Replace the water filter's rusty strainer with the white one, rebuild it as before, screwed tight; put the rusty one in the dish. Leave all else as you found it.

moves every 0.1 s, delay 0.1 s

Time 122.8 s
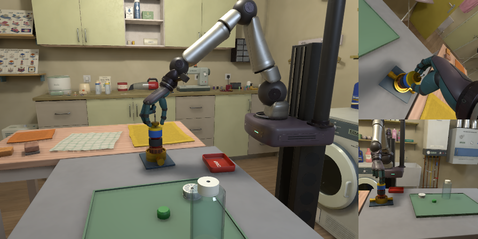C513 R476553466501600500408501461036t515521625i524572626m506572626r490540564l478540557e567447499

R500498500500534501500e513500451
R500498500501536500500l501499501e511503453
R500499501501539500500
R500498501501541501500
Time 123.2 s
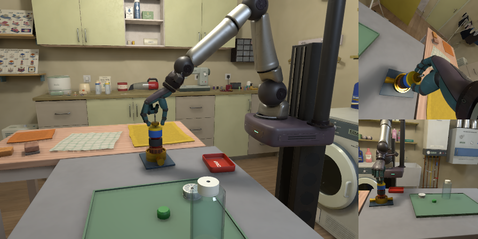C513 R476553466501600499400501499036t515521625i524572626m506572626r490540566l478540559e571446483

R500498502501548501500
R500498501501555501500
R500499501501561501500e488524449
R500499500501564500500
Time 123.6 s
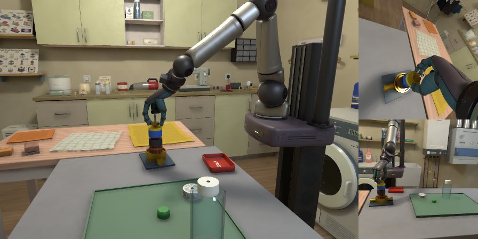C513 R476553466501600499412501548036t515521625i524572626m506572626r490540566l479539560e573449467

R501500501501565500500
R502501500501565499500
R503501500500558499500
R503502499500549499500
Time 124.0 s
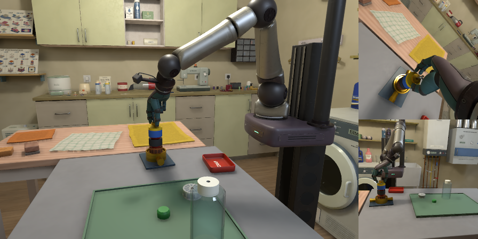C513 R475552466499600500466500594036t515521625i524572626m506572626r490540566l479539560e565459453

R502501500500533499500
R502501500500518499500
hold
R501500501
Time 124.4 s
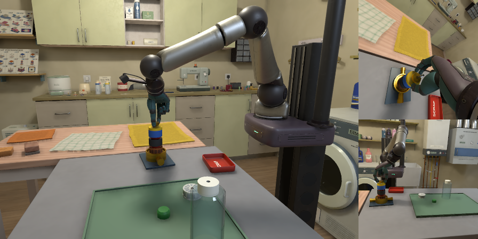C513 R476553466500600500509500600036t515521625i524572626m506572626r490540566l479539560e558467447

hold
hold
Rt500506500i500494500m501494500
R501500501499498500500
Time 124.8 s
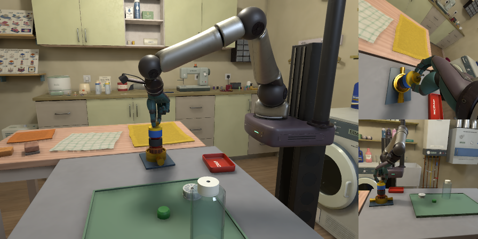C513 R476553466500600500511500599036t515521625i524572626m506572626r490540566l479539560e557467447

R501500501499497500500i500494500m500494500
R501500502500494500500t500505500i500494500m500494500
R502499502500484500500t500500499i500494500m500499500
R501499501500472500500t500504499i500498499m500498499
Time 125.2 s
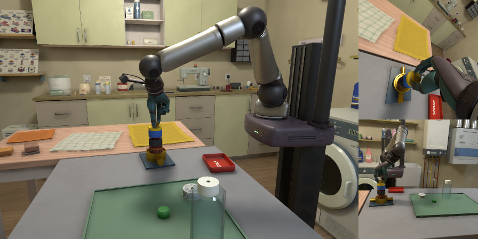C513 R476553466500600500508500600025t515526625i524566626m506566626r490540566l479539560e557467448

R501499501500458500500t501512497i499495498m500495497r500500498l500500498
R501499501500447500500t502520494i499493497m499491496r500500497
R501499501500441501500t501519495l501500497
R502499501500439501500t501519495i499492498r500500497
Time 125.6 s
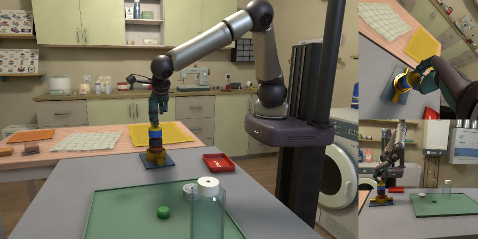C513 R476553466501600500469501595023t515527624i524564625m506565625r490540564l479539558e565460452

R502498501500438501500t501520494i498491498m500491497r500500497l501501497
R502498501500439501500
R502498501500444501500r500500497l500500498
R502498502500451501500i499491497l500500498
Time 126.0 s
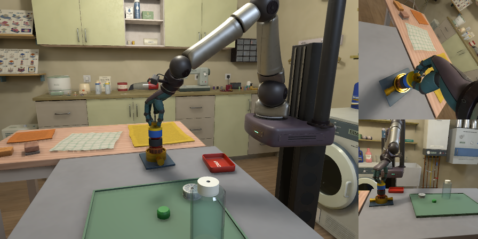C513 R476553466501600500415501553022t516528624i524564626m506565625r490540561l479540555e572450465

R501498502499456501500r500501497l500500498
R501498502499461501500e492493551
R501497502499463501500r500501498l500501498
R500497502500465501500e488500550
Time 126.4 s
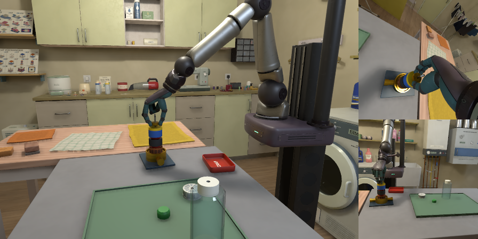C513 R476553466501600500400501503022t516528624i524564625m506565625r490541558l479540553e571446482

R500497502500464500500e487503551
R500497502499463500500t501519494m500490496r499501499l500501499e485506551
R500497502499461500500
R500496502498459500500
